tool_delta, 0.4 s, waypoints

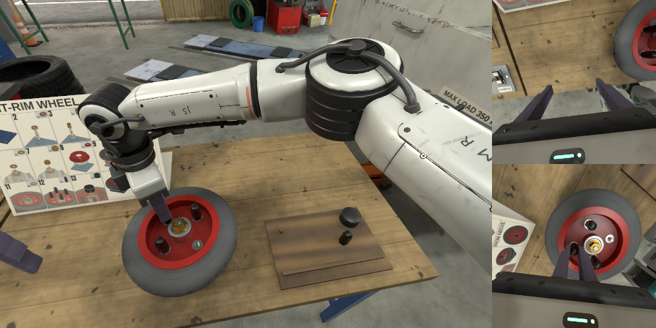R -186 427 261, 0 100 0, 55 0 -83, 18. L -398 361 116, 0 100 0, 98 0 17, 104. Base. Camera 1364, 0 72 69, 100 0 0

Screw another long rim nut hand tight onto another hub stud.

R501500500500500601490 L500500500 B500500500
